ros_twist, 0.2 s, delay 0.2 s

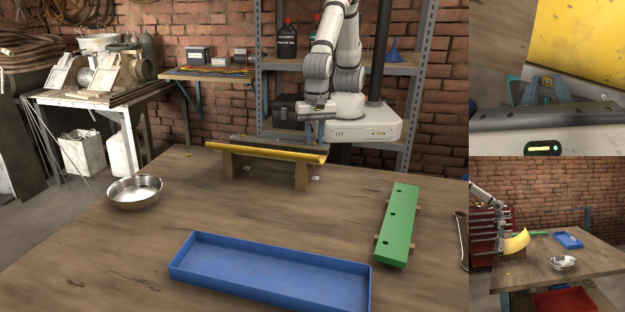R 549 -195 98, 0 1 -100, 9 -100 -1, 25. Base. Camera 1567 -335 529, -90 -9 -43, -8 100 -4

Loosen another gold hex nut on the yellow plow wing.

twist: {linear: {x: 0.000, y: 0.000, z: 0.000}, angular: {x: 0.00, y: 0.00, z: 0.00}}
gripper: {position: 0.008}
cmd_vel: {linear: {x: 0.000, y: 0.000}, angular: {z: 0.00}}
